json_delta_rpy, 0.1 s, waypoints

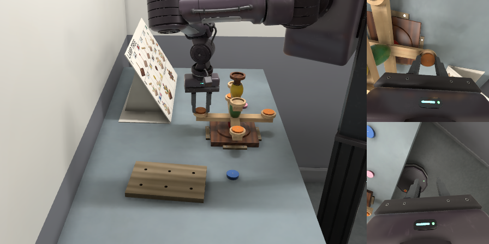R 215 -429 172, 0 0 -100, -42 -91 0, 43. L 376 113 102, 1 -2 -100, 82 57 0, 36. Base. Camera -190 1173 764, 44 -74 -51, -86 -52 1

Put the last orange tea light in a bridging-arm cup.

{"right": {"position": {"x": 0.7, "y": 0.2, "z": -0.3}, "rotation": {"roll": -0.2, "pitch": -0.2, "yaw": 0.3}}, "left": {"position": {"x": -0.2, "y": -0.3, "z": 1.2}, "rotation": {"roll": -0.1, "pitch": -0.1, "yaw": 0.0}, "grip": 0.46}, "base": {"forward": 0.3, "left": 0.0, "turn_left": 0.0}}
